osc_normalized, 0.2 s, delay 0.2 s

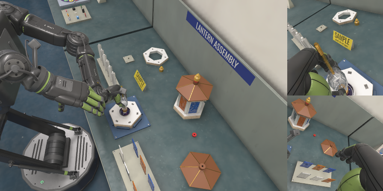R 399 -286 1201, 0 0 -100, 100 0 0, 96, tips 15 -12 123, 21 106 124, 4 106 125, -13 107 122, -28 104 102. L 508 -56 895, 35 -3 -93, -10 -100 0, 31, tips 16 -24 124, 24 -70 125, 6 -70 125, -10 -40 66, -21 -39 59. Base. Camera 547 -664 1731, 6 60 -80, 100 -10 0

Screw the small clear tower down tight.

[-0.001, 0.003, 0.001, 0.000, 0.000, 0.000, -1.00, 0.000, 0.000, 0.000, 0.000, 0.000, 0.000, 0.000, 0.000, 0.000, 0.000, 0.000, 0.000, 0.000, 0.000, 0.000, 0.001, 0.006, -0.002, 0.006, -0.001, -0.547, 0.71, 0.000, -0.009, -0.002, 0.000, 0.010, -0.001, 0.000, 0.000, 0.000, 0.000, 0.000, -0.011, 0.000, 0.000, 0.000, 0.000, 0.000, 0.000]
